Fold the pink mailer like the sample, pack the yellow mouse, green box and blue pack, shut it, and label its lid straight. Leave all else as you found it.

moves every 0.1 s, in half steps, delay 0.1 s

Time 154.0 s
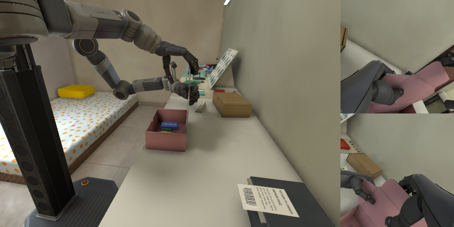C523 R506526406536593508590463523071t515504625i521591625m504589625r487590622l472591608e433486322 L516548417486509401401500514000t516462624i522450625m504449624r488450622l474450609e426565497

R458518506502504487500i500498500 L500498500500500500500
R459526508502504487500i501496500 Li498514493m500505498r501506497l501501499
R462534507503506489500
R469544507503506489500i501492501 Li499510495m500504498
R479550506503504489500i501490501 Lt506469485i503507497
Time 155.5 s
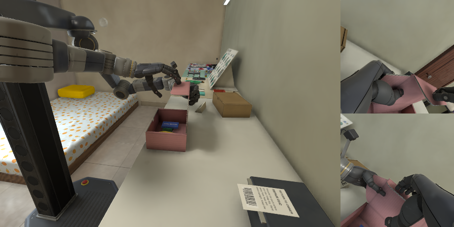C523 R494534408558580511579441516067t515505625i521587625m504586626r487589622l473589609e434499320 L517548417486508401401500514000t515463624i519448625m504448625r487448622l473448609e426564497

R478454490502498501500t500511500i500488500m500501499r500488500l500486501 L498500507t500503500i499496500m500496500r500496500l500496500
R474478451513504496500t500510500i500489500r500488500l500488500e453504447 L501500531t500503500i499494500m500494500r501494500l500494500
R470500411525510493500t500510500i500489500r500488500l500495500e417540414 L505498561t500510500i500487500m500488500r501488500l499487500
R465510393529512492500t500510500i500494500r500494500l500496500e388560405 L507496583t500508500i502488500r501491499l500487500e499492511
R465510392528512490500t500502499i500498499m500499500r500500499l500503500e369564415 L509494591505498496500m500492501r500491500l500490500e496484524
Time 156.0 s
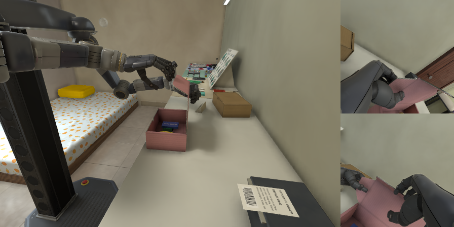C523 R488529396561577518578437505044t515519625i521571626m504587625r487571622l472573609e424500310 L518548426486508401401500514017t515470624i518439625m504438624r488438622l472438609e425565499

R468512395529510492500t500507499i500494499m500494500r500500499l501500500e353566432 L508492571514494490500i502497501l500495500e498486530
R478512396527510492500t500503500i500498500m500496500r500497500l500497500e348558450 L509486545522488481500e499488525
R502516398517508495500m500489500l500496500e369538471 L509484523527486478500i501500500
R523522400510504497500t500501500m500488500e404522490 L508484512529486479500
R541524405m500488500e439510497 L509486508527486480500
